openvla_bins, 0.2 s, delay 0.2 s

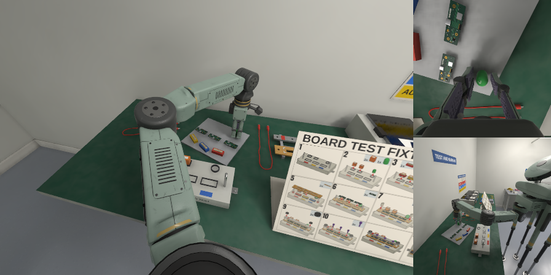R 140 -29 757, 0 73 69, 26 -66 70, 35. Base. Head -3 43. Camera 533, 0 -73 -69

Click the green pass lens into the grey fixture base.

128 128 128 128 128 128 1 128 128 128 128 128
